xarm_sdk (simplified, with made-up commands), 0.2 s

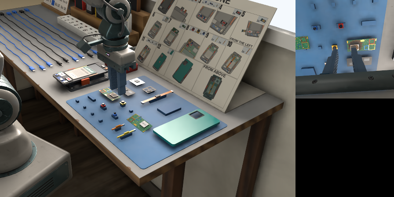R 340 -150 48, 5 -1 -100, 30 95 1, 27. Camera -329 -668 509, 73 46 -50, 55 -84 3
arm.set_servo_cartesian([339.8, -149.7, 47.5, 179.6, 3.0, 162.3])
arm.set_gripper_position(207)

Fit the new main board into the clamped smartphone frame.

arm.set_servo_cartesian([315.1, -198.5, 57.4, 179.7, 6.2, 162.3])
